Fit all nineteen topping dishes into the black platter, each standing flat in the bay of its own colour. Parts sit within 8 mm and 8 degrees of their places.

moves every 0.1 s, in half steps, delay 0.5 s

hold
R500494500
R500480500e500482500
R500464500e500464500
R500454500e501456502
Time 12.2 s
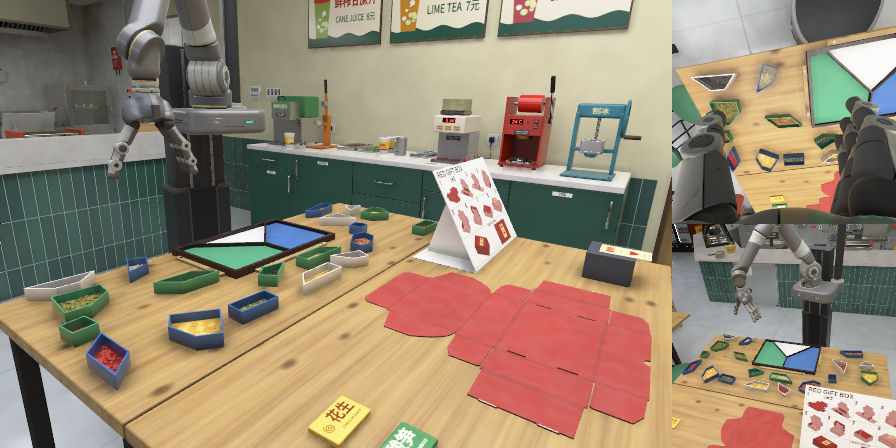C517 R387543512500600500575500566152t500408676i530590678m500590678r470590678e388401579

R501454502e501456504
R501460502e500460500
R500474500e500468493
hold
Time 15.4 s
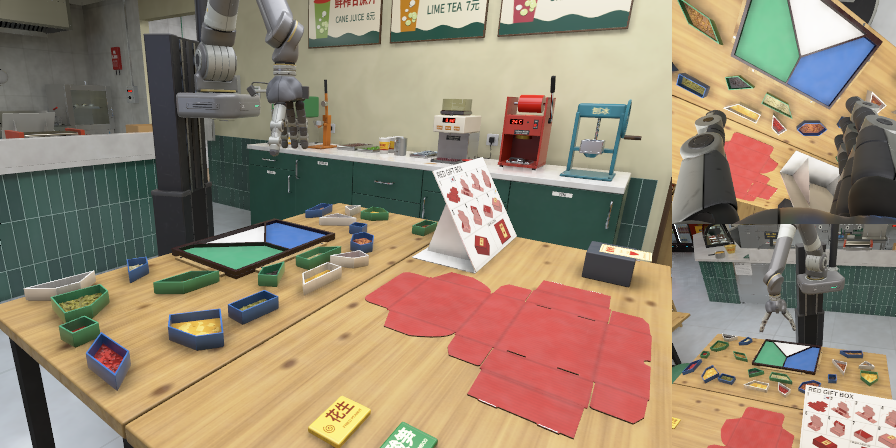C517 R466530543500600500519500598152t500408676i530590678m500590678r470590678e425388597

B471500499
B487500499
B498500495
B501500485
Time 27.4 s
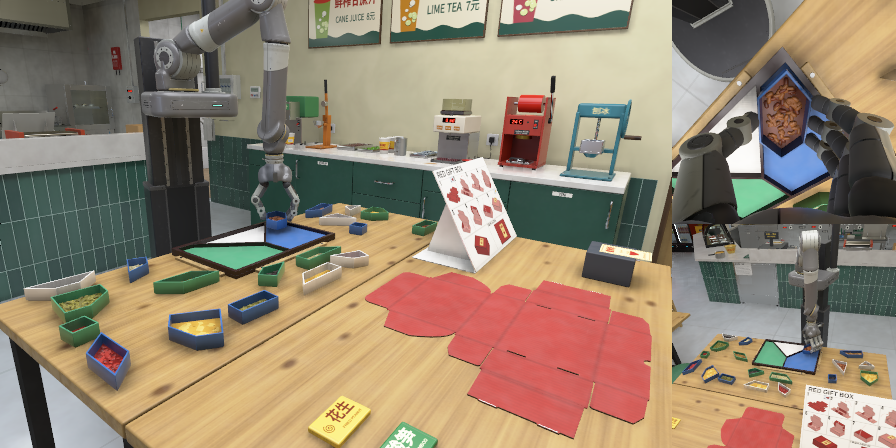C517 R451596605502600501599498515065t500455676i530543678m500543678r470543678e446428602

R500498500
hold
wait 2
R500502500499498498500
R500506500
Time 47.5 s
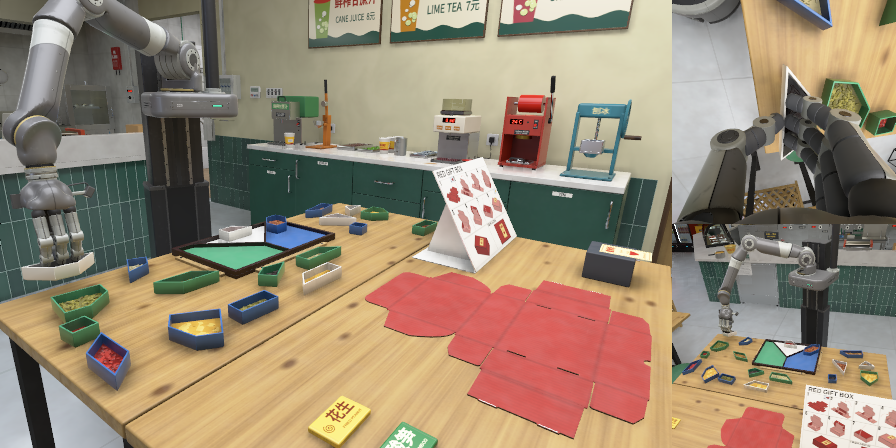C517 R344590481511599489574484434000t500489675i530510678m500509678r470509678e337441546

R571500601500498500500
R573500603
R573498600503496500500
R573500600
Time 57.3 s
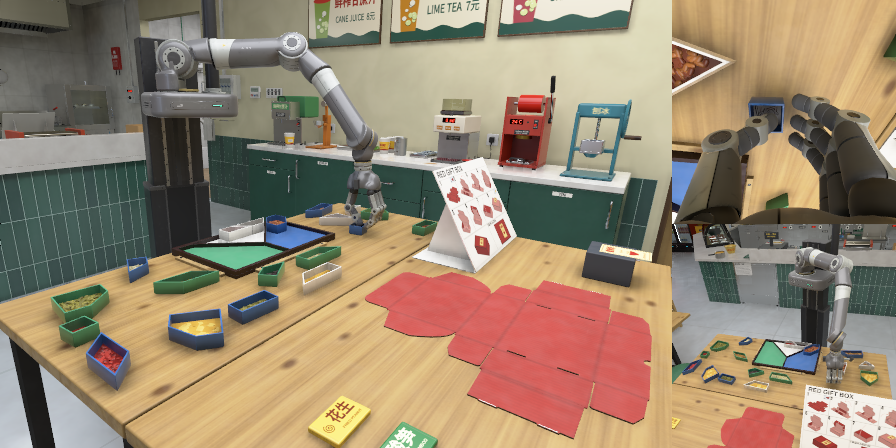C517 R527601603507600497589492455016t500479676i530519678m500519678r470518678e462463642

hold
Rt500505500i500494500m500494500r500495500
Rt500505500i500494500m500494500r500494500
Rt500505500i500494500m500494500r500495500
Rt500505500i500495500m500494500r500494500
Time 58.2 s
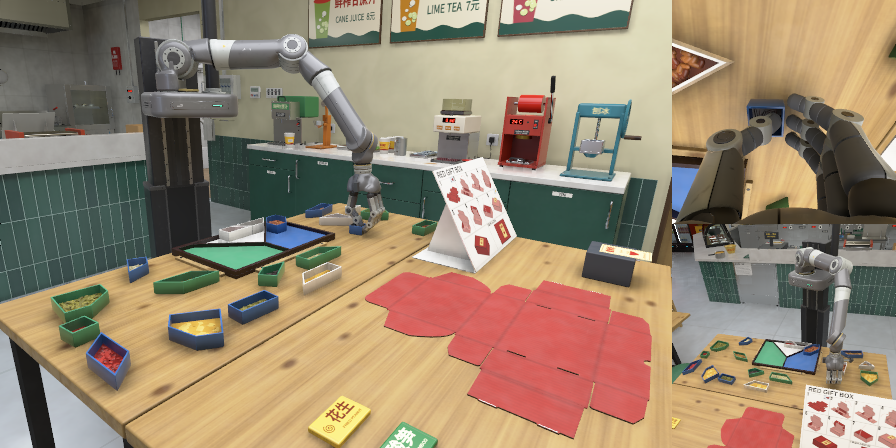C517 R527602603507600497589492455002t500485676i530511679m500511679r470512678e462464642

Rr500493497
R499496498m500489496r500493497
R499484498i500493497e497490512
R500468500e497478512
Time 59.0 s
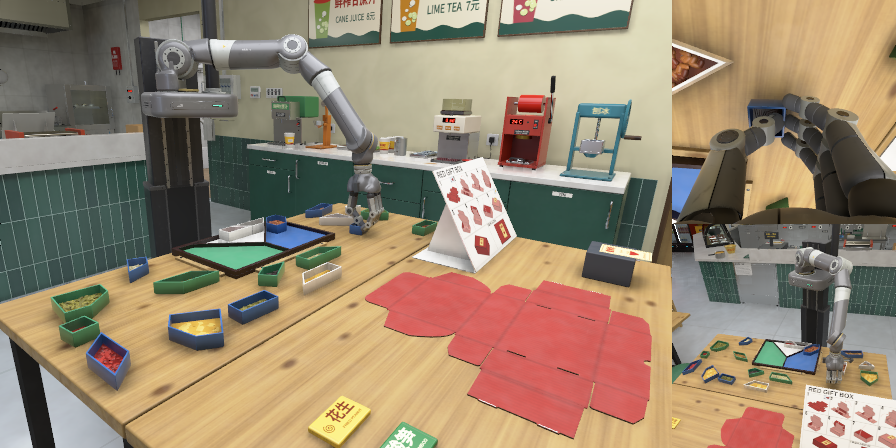C517 R527602602507600497589492455000t500488675i530507677m500509678r470508677e462463643

R456488488498504501500
R436488481500506500500
R411492475500506500500
R393496471501508502500e484444472
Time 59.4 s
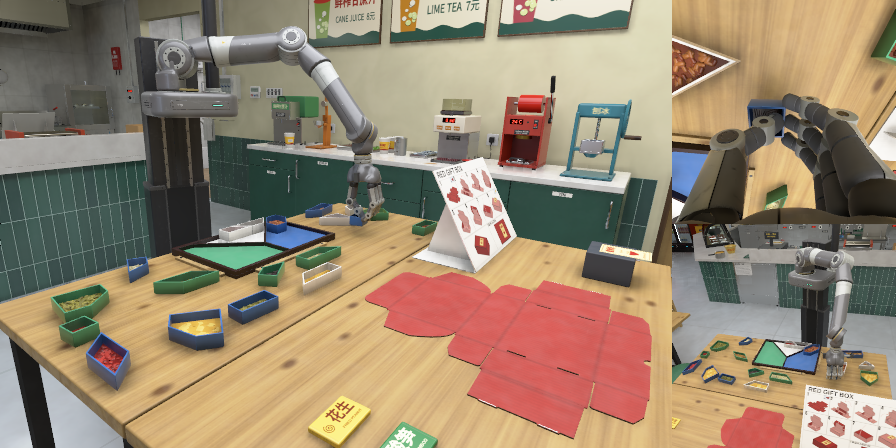C517 R526591602508600497589491455000t500488675i530507677m500509678r470507677e460453644

R386500468501510502500e483446460
R386500468500508500500e482448446
R386500468501508502500e478450431
R389502469500508503500
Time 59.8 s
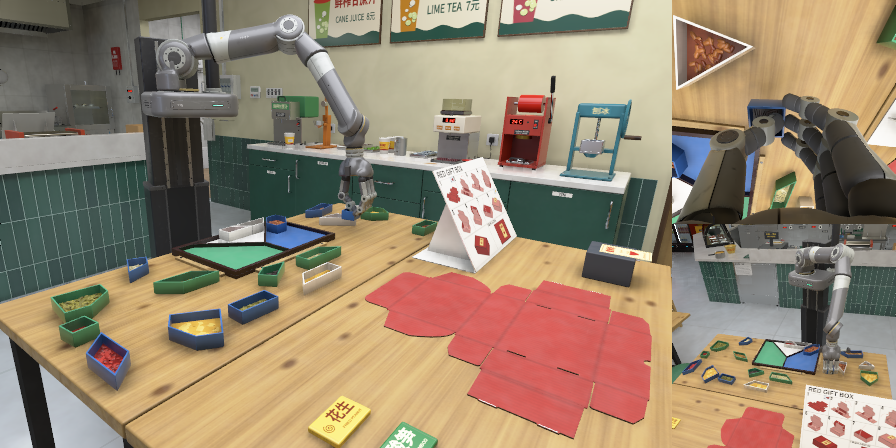C517 R515588599508600496588491453000t500488675i530507677m500509678r470507677e458443642

R401504472500508503500
R418508477501506502500
R440510483501504502500
R459510488501504502500
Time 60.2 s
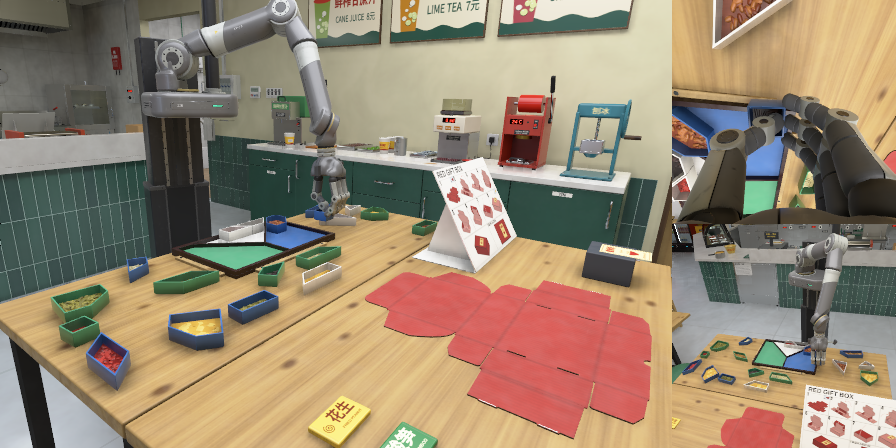C517 R490588592508600495585491448000t500488675i530506677m500509678r470507677e454431629

R481504494
hold
hold
hold
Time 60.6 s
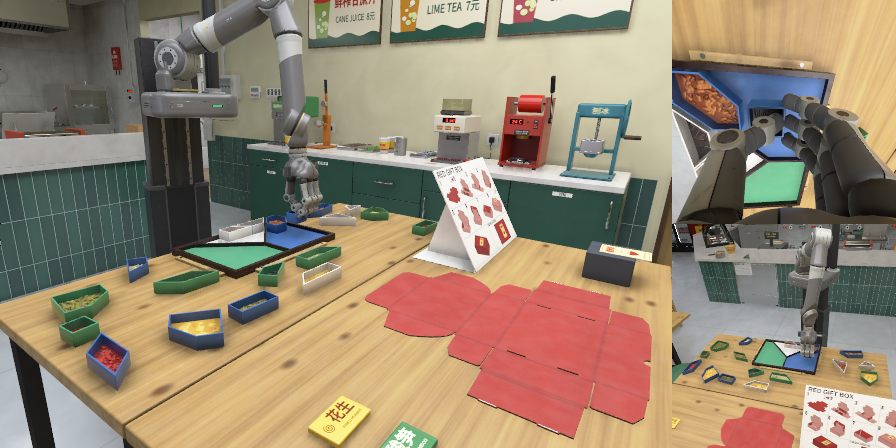C517 R470589587507600495582491443000t500488675i530506677m500509678r470507677e447425609

hold
R498504501
R500508503500502497500
R498512501
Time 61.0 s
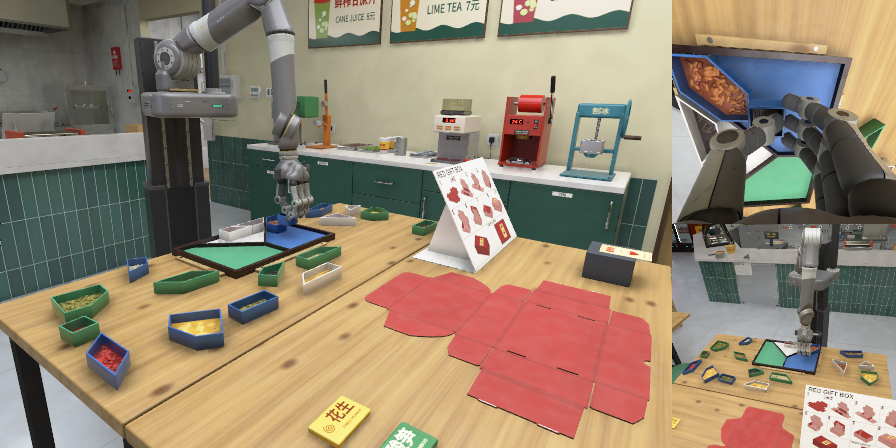C517 R466590586507600495581492442000t500488675i530507677m500509678r470507677e446425605

R499514498
R498518501
R495520504
R497522502
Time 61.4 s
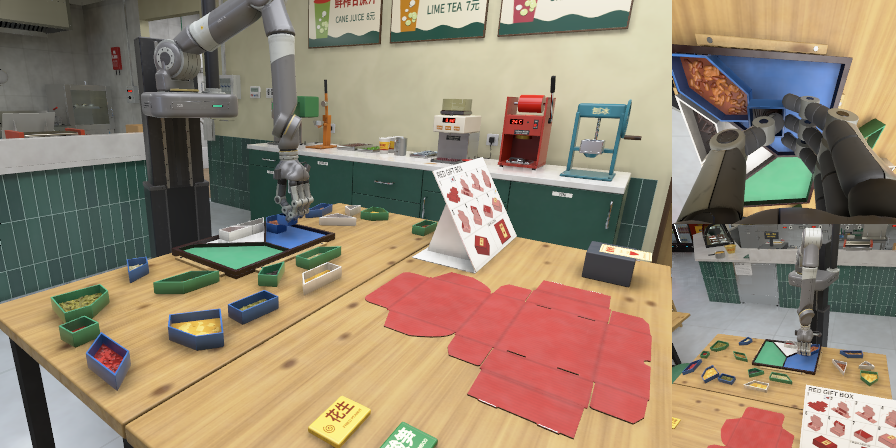C517 R466591586507600495581492442000t500488675i530507677m500509678r470507677e445426602

R500520500
R500516500
R500512500
R498510501
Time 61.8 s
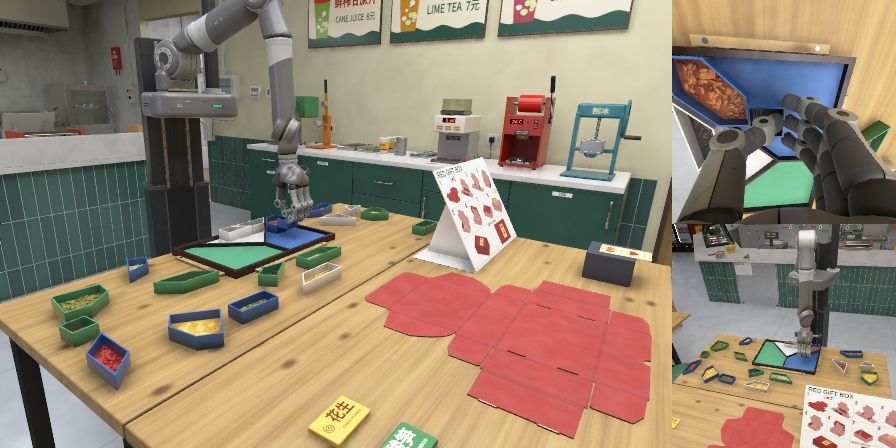C517 R466595586507600495580491441000t500488675i530507677m500509678r470507677e444429596

R497508500
hold
hold
Rt500511495i500495498m500491496r500495498
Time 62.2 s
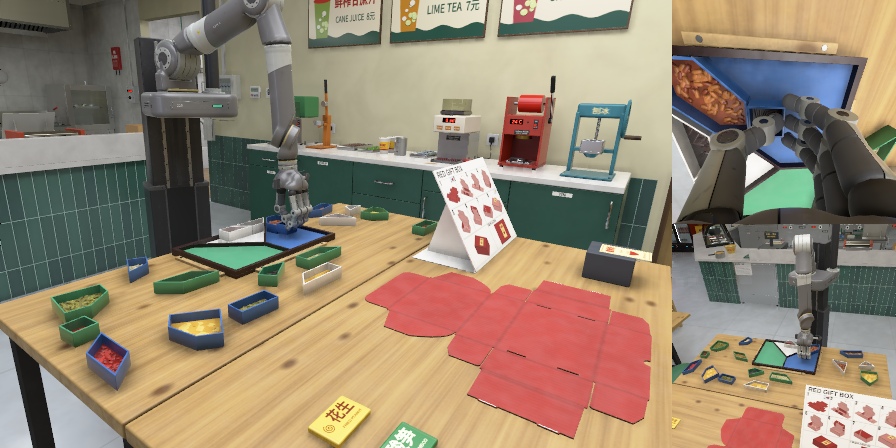C517 R466599586508600495580491441000t500488675i530507677m500509678r470507677e444433592

Rt500504499i500498500m500497499r500498500
Rt500499500i500501500m500501500r500501500
Rt500498500i500502500m500502500r500502500
R500502500t500497500i500503500m500503500r500503500
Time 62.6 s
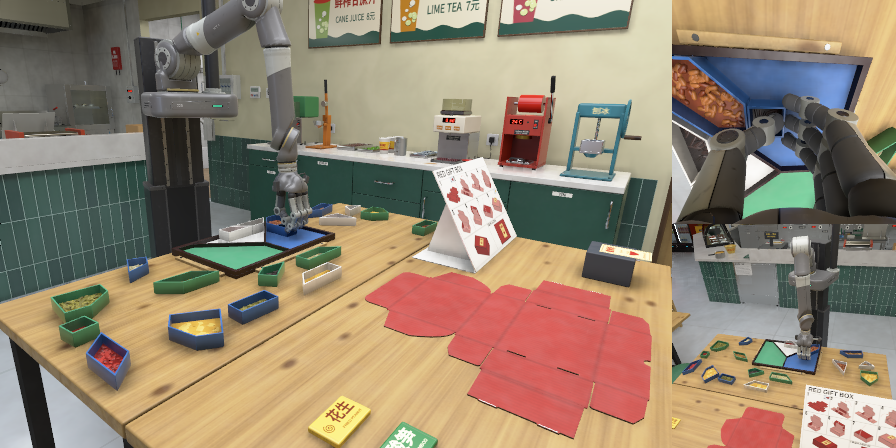C517 R466600586508600495580491441000t500488675i530506677m500509678r470507677e444434591

Rt500496500i500504500m500504500r500504500
Rt500493500i500509500m500506500r500506500
Rt500492500i500507500r500506500
Rt500492501
Rt500493501
hold
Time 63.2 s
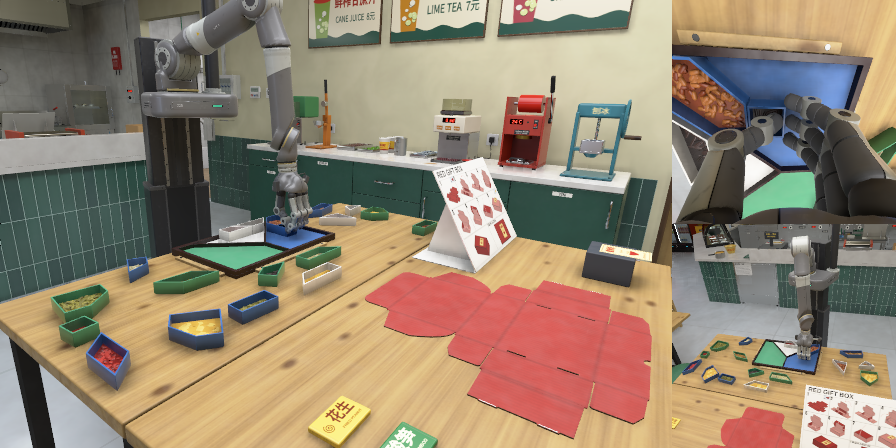C517 R466600586508600495580491441003t500486675i530510678m500513679r470511677e444434591

Rm500500499
hold
Rt500497502r500500501
hold
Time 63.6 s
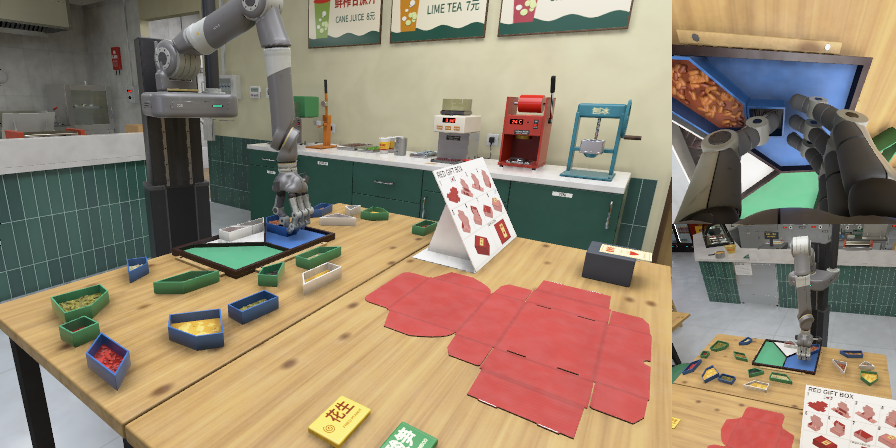C517 R466600586508600495580491441015t500479675i530517678m500517679r470517677e444434591

R500500500
R500496500
R500488500t500498501
R500474500t500501500
R501466502t500502499i500502500m500502500r500502499
R506468508500504500500t500503499
R515476516500512500500r500502500
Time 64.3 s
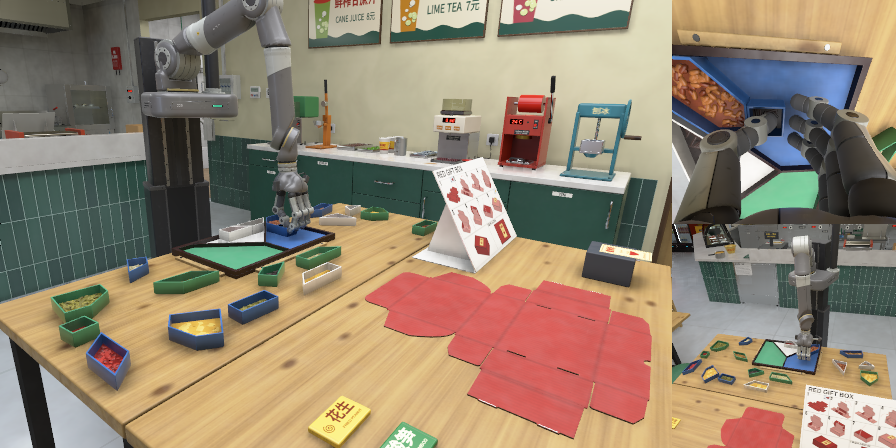C517 R466600586508600495580491441016t500478676i530517678m500517678r470517678e444433592

R528480527500518500500
R535484536501524502500
R540486543500528503500e534506635
R548492551498532501500e526516628
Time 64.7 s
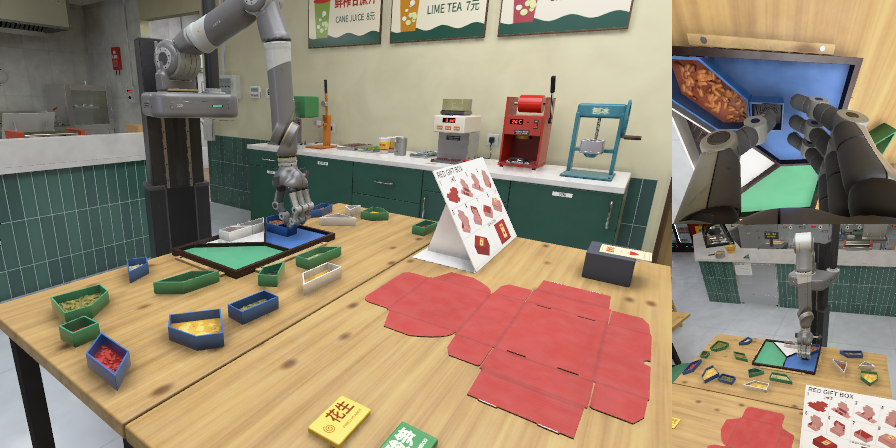C517 R466594587508600495580491441017t500477676i530518678m500518678r470517678e444427598

R556498558500538500500e520526623
R561500564501542502500e512532619
R565502569500544503500e506542621
R567504572498548501500e501554624
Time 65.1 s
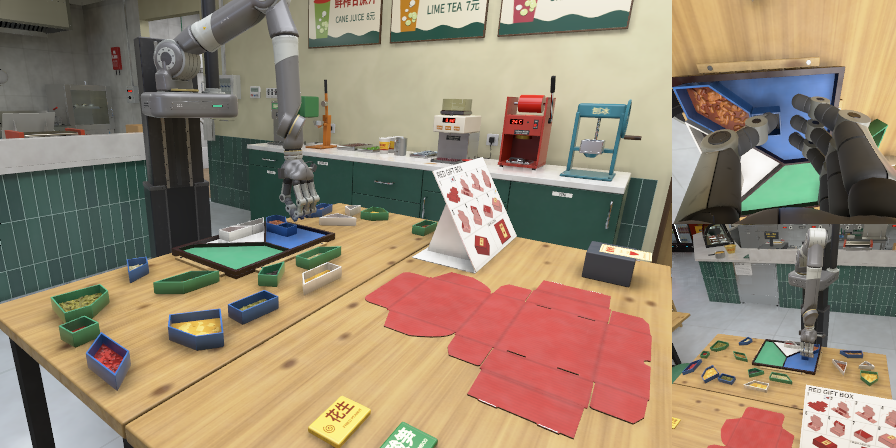C517 R472590593507600495570492429017t500479676i530519678m500519678r470519678e451426622

R569508571500548500500e497560612
R567514569502546499500
R556520558500540500500
R540524543500530500500
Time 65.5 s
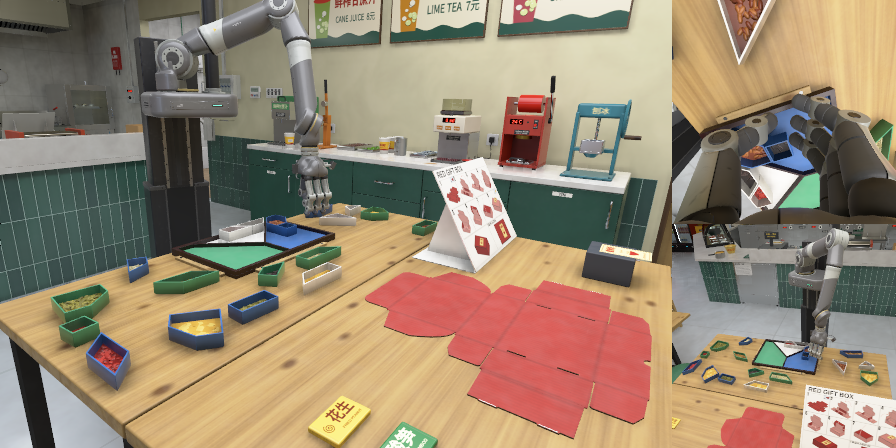C517 R485589606504600494546493412017t500479676i530519678m500519678r470519678e454433648

R525518526500518497500
R510508510
hold
R499500498
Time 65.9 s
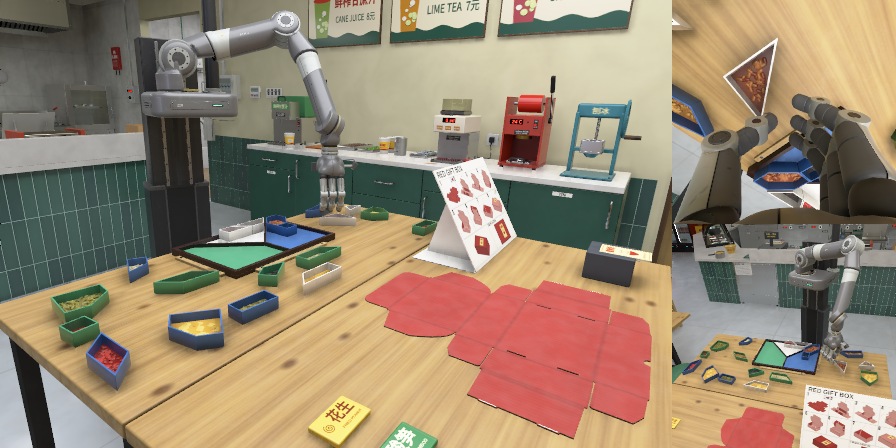C517 R499591622501600494513493401017t500479676i530519678m500519678r470519678e453447669

hold
hold
hold
R500508497501500502500
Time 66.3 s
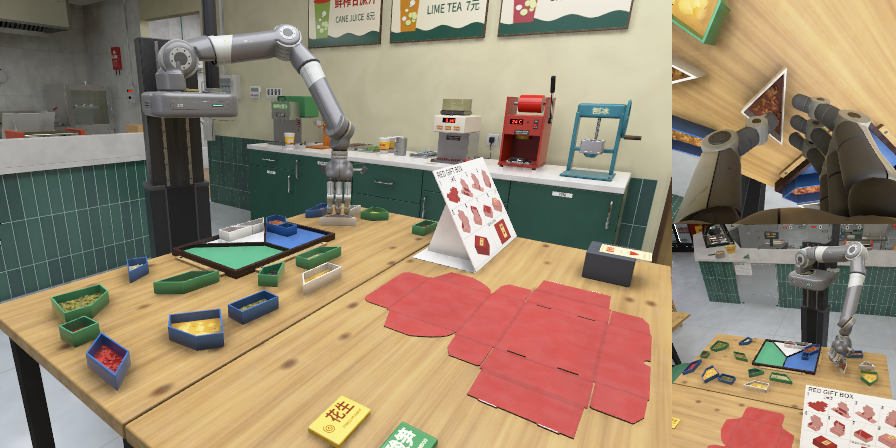C517 R504595626500600493501493400017t500479676i530519678m500519678r470519678e453451672

R502520496
R500528497
R500528500
R500524500
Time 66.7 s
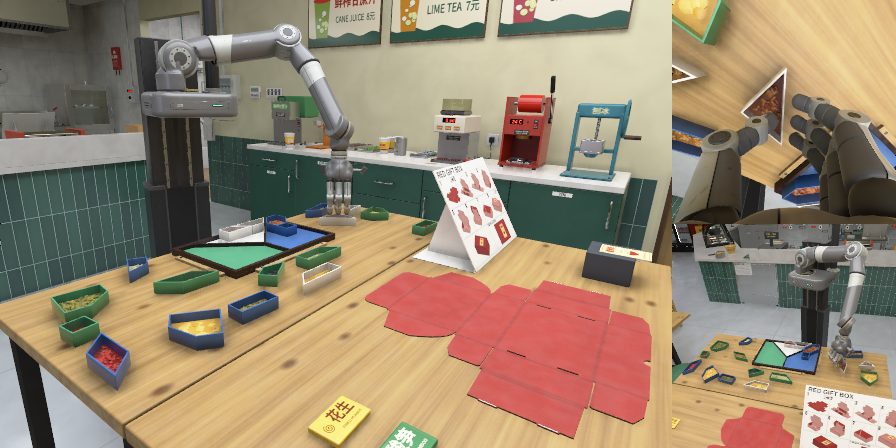C517 R504595626501600493502493400017t500479676i530519678m500519678r470519678e453451671

R500516500
R499508498
hold
hold
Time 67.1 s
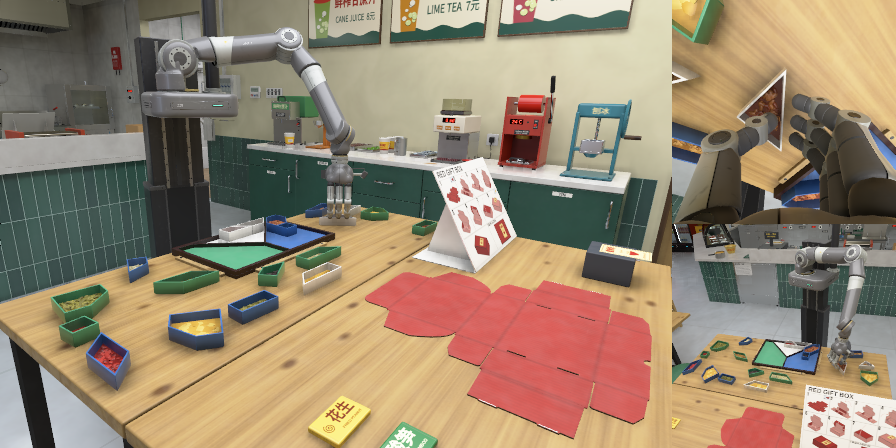C517 R504600626500600494502494400017t500479676i530519678m500519678r470519678e454455670

R498500501t500504500i500496500m500497500r500496500
Rt500505500m500496500r500495500
Rt500505500i500495500m500496500r500495500
Rt500505500i500495500m500496500r500495500
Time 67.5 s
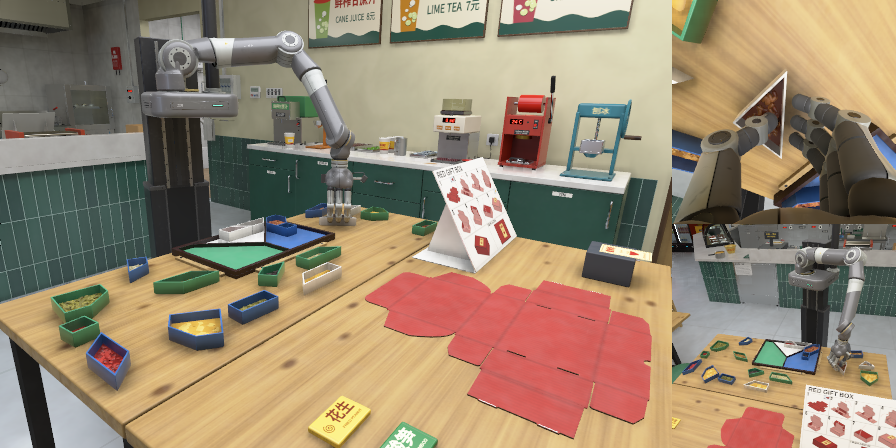C517 R504602626500600494502494400017t500479676i530519678m500519678r470519678e455457669

Rt500505500i500495500m500496500r500495500
Rt500505500i500495500m500496500r500495500
Rt500505500i500495500m500496500r500495500
Rt500499500i500499500m500495500r500499500
Rt500499499i500500499m500495500
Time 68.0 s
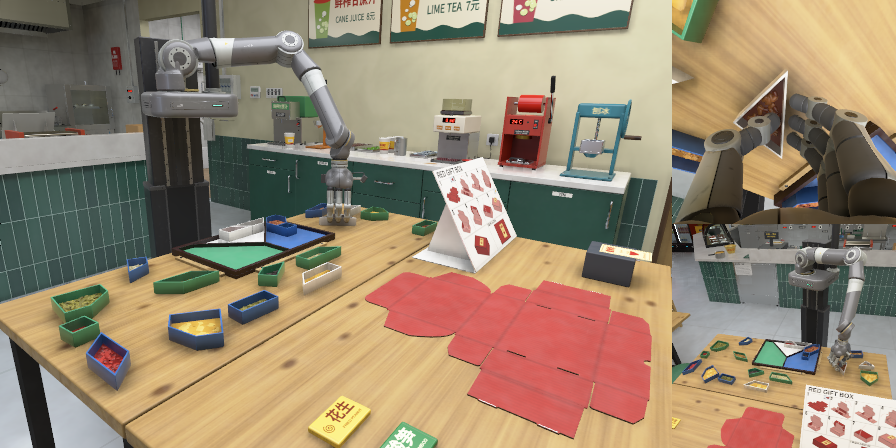C517 R504602626500600494502494400008t500484676i530514678m500515678r470514678e455457669

Rt500507497i500496498m500498499r500495498
Rt500515494i500493498m500496498r500492497
R500500500t500520491i500490496m500494496r500490496
Rt500518492
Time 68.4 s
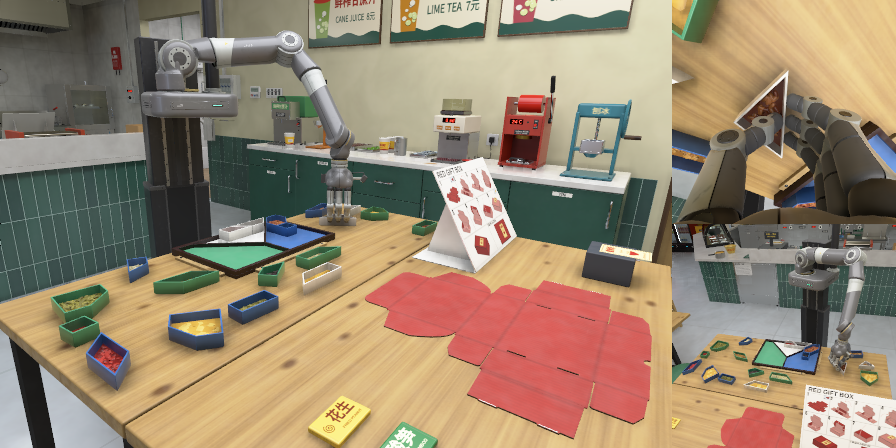C517 R504602626500600494502494400001t500486677i530510679m500510678r470510679e455457669

Rm500493497
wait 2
R500486500
R500470500
R500452500
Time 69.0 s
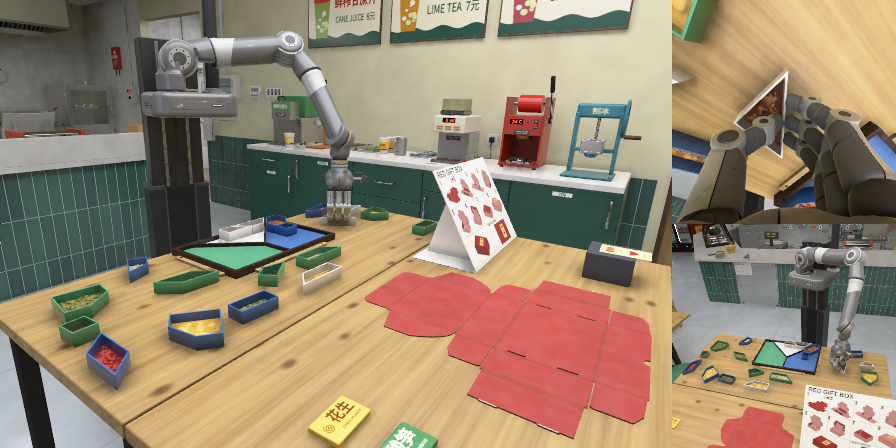C517 R504602626500600494502494400000t500488676i530509678m500510678r470509678e455457669

R499442498e485460514
R490454493e489468508
R478474484e495472494
R460484470e498468481
R441488455500498500500
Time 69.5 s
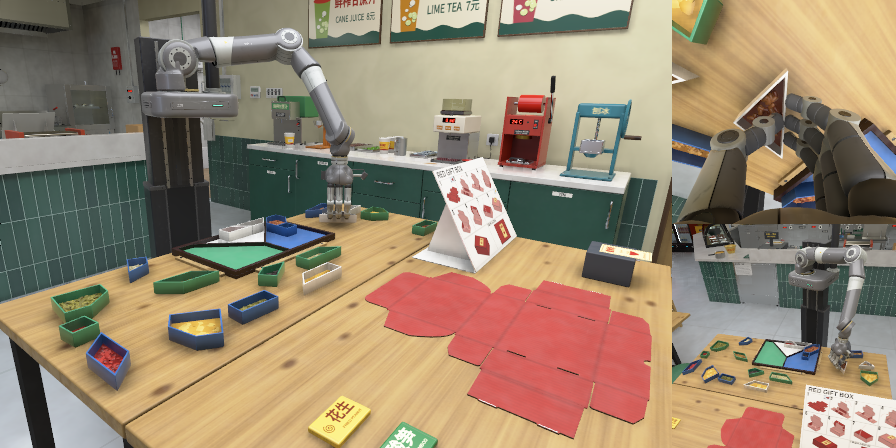C517 R504596626500600494502494400000t500488676i530509678m500510678r470509678e453452670

R417492437500496500500
R399496423501494502500
R391498419e506452408
R393498418501496502500e503456398
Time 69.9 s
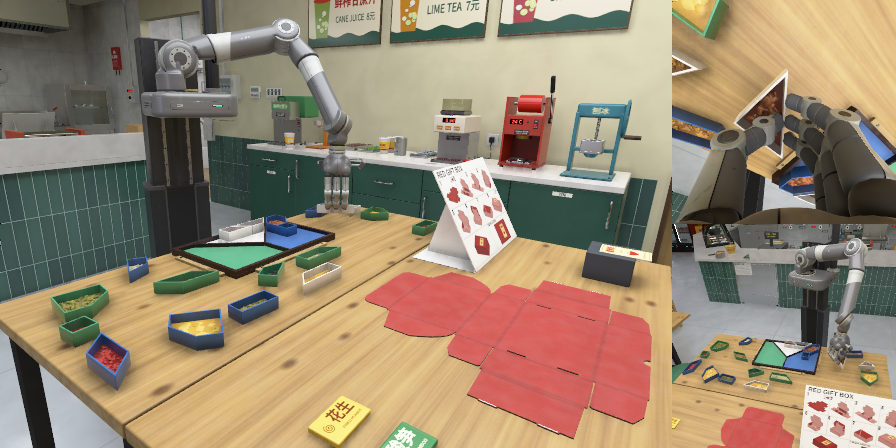C517 R499589622500600494502494400000t500488676i530509678m500510678r470509678e452445669

R398498424498496501500e497460387
R403500428500496500500e490464377
R408500431501496502500
R415500437501496502500e483484398
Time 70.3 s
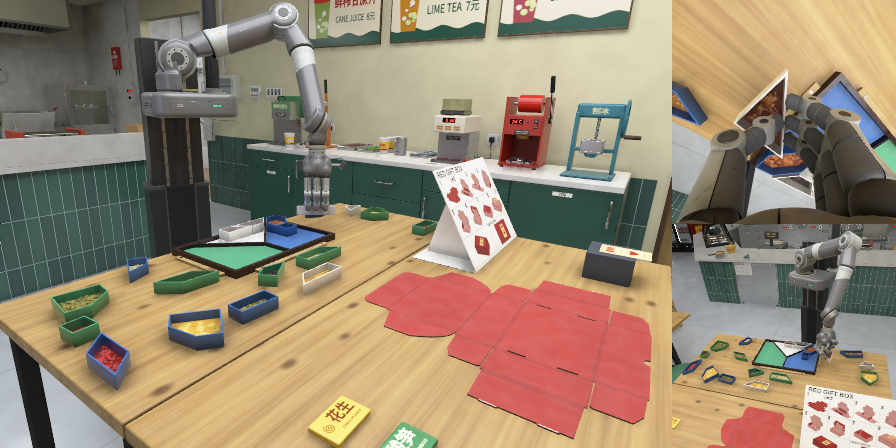C517 R479588607500600494505494400000t500488676i530509678m500510678r470509678e453434653

R415500441500496500500e496502448
R407500433500496500500e506518475
R398500424498494501500
R393500418498494501500
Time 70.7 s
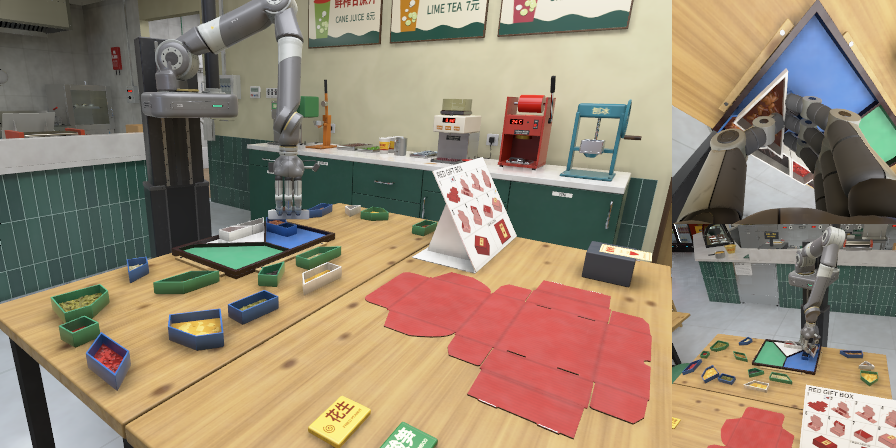C517 R458588591500600494508494401000t500488676i530509678m500510678r470509678e451426627

R393502418500494500500
R403504428
R420506440500498500500
R440508457498498501500
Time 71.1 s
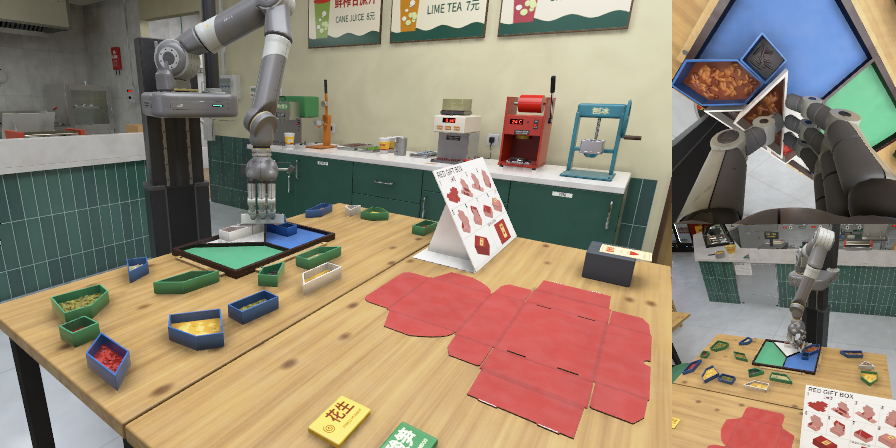C517 R437588576500600494511494401000t500488676i530509678m500510678r470509678e451428617

R460508470498498501500
R481504484
hold
R500500500
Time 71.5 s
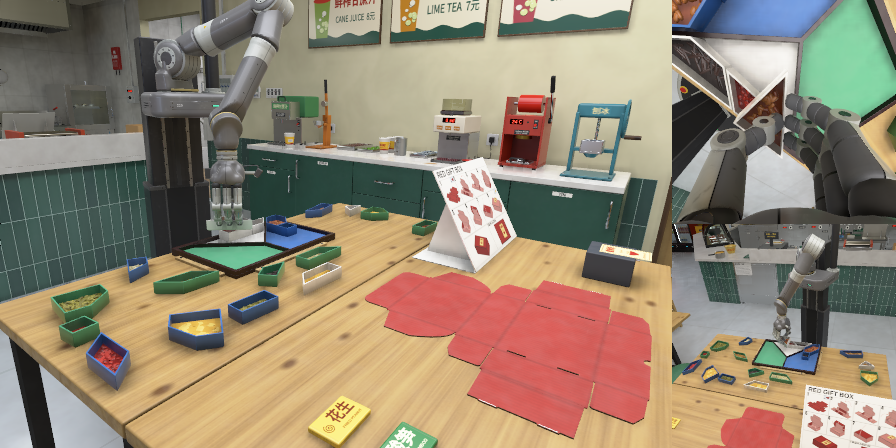C517 R416589560501600494514494401000t500488676i530509678m500510678r470509678e450435602

hold
hold
hold
R500502500
